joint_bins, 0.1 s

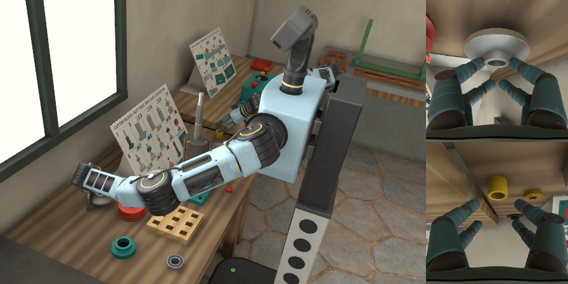R joints 100 116 -140 129 14 -32 -26, 375 -430 73, 67 -10 -73, 15 99 0, 50, tips 19 -33 131, 19 33 131, -19 33 131, -19 -33 131. L joints 59 43 -77 61 -62 50 16, 597 197 53, 24 -64 -73, 94 35 0, 33, tips 18 24 131, 19 -25 131, -19 -10 127, -19 11 127. Torso joints 660. Base. Camera -81 1073 954, 26 -80 -53, -92 -37 11

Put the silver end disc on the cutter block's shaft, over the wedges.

128 128 128 128 128 128 128 114 128 128 128 128 128 128 128 128 128 128 128 128 133 138 128 146 125 132 137 40 128 126 127 128 130 126 128 130 126 128 125 126 128 128 128 128
